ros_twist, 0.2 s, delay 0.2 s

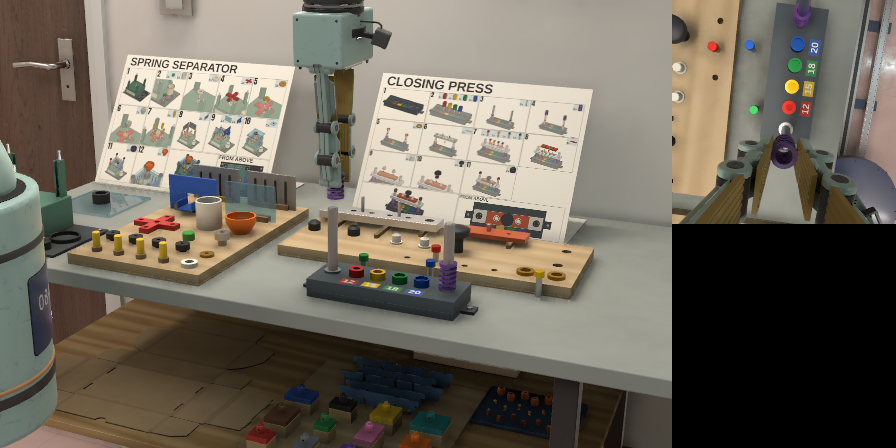R 577 84 199, 2 0 -100, -52 -85 -1, 25. Base. Camera 387 -1381 579, 12 94 -30, 99 -13 0

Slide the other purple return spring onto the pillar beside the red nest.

twist: {linear: {x: 0.000, y: 0.000, z: 0.000}, angular: {x: 0.00, y: 0.00, z: 0.00}}
gripper: {position: 0.017}
cmd_vel: {linear: {x: 0.000, y: 0.000}, angular: {z: 0.00}}
